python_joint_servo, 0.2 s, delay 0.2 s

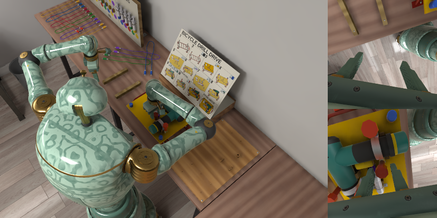R joints 83 26 -81 113 123 -122 -122, 392 -70 145, 0 0 -100, -94 35 0, 34. L joints 94 65 -77 118 138 -124 46, 407 302 226, 0 -1 -100, -78 -62 0, 81. Torso joints 364. Base. Camera -256 -516 1349, 48 29 -83, 52 -85 0
right.servo_j([1.450, 0.452, -1.406, 1.980, 2.145, -2.122, -2.122])
right.gripper.move(0.034)
left.servo_j([1.641, 1.135, -1.344, 2.060, 2.415, -2.173, 0.795])
left.gripper.move(0.081)
torso.move(0.364)
base.move(0.000, 0.000, 0.000)

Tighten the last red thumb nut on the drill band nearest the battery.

right.servo_j([1.453, 0.448, -1.408, 1.979, 2.147, -2.122, -2.117])
right.gripper.move(0.016)
left.servo_j([1.641, 1.136, -1.344, 2.061, 2.415, -2.172, 0.795])
